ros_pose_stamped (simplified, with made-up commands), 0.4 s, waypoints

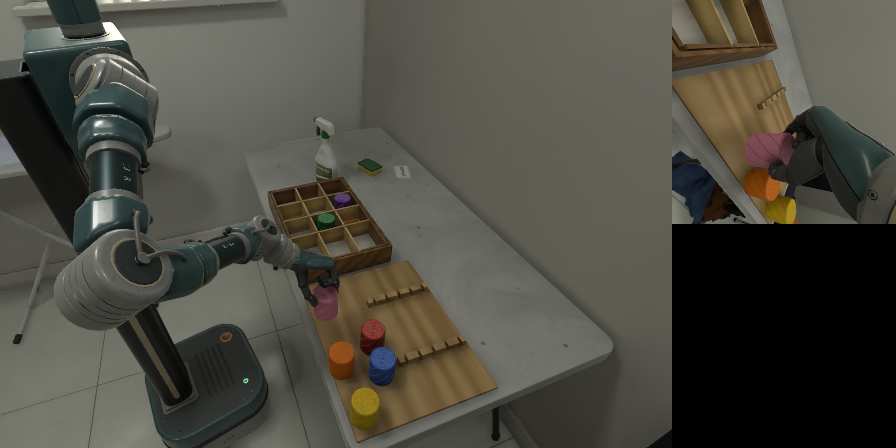R 320 -390 148, 5 -45 -89, 100 7 1, 28, tips 15 17 125, 15 75 125, 6 43 72, -10 40 65, -21 39 58. Base. Camera 47 -879 815, 41 66 -63, 85 -53 0
pose: {position: {x: 0.3198, y: -0.3896, z: 0.1481}, orientation: {x: 0.663, y: 0.711, z: -0.153, w: 0.175}}
gripper: {position: 0.0277}
thumb: {thumb_x: 0.0151, thumb_y: 0.0166, thumb_z: 0.1245}
index: {index_x: 0.0147, index_y: 0.0755, index_z: 0.1255}
middle: {middle_x: 0.0063, middle_y: 0.0432, middle_z: 0.0723}
ring: {ring_x: -0.0099, ring_y: 0.0403, ring_z: 0.0645}
little: {little_x: -0.0211, little_y: 0.0393, little_z: 0.0584}
base: {forward: 0.0000, left: 0.0000, turn_left: 0.000}

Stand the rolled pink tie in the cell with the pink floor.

pose: {position: {x: 0.3215, y: -0.3854, z: 0.1538}, orientation: {x: 0.661, y: 0.712, z: -0.154, w: 0.178}}
gripper: {position: 0.0249}
thumb: {thumb_x: 0.0149, thumb_y: 0.0181, thumb_z: 0.1243}
index: {index_x: 0.0149, index_y: 0.0742, index_z: 0.1251}
middle: {middle_x: 0.0063, middle_y: 0.0433, middle_z: 0.0720}
ring: {ring_x: -0.0100, ring_y: 0.0404, ring_z: 0.0639}
little: {little_x: -0.0215, little_y: 0.0394, little_z: 0.0577}
base: {forward: 0.0000, left: 0.0001, turn_left: 0.000}
